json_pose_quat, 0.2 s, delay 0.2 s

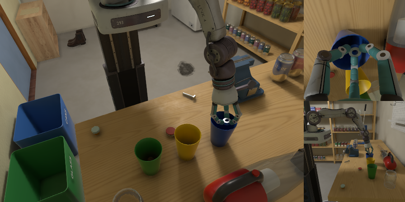R 524 186 116, 26 10 -96, 77 -62 14, 18, tips 0 -15 122, 14 8 123, -14 8 122. Camera 838 -158 609, -69 22 -69, 37 93 -7
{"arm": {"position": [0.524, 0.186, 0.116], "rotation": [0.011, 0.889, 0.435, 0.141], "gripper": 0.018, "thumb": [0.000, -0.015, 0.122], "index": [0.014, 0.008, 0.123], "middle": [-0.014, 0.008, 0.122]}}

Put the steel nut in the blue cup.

{"arm": {"position": [0.524, 0.187, 0.113], "gripper": 0.016, "thumb": [0.000, -0.015, 0.123], "index": [0.015, 0.009, 0.123], "middle": [-0.014, 0.008, 0.123]}}
